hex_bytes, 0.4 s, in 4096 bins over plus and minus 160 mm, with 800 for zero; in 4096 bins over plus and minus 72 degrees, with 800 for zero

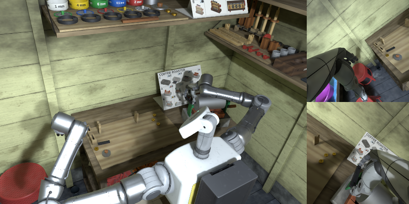R 312 958 1413, -1 100 -1, -45 0 89, 49, tips 11 7 134, 16 96 135, 7 49 67, -11 46 60. L -364 881 879, 0 100 0, 49 0 -87, 104, tips 9 10 133, 25 -112 135, 7 -113 135, -11 -113 131. Base. Camera 1202, 4 58 82, 100 -7 0

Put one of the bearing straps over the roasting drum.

67A8CE7ED7FC802956ABC7F3801802800800800800800800800800800800800800800800800000800800800800800800800800800800800800800800800
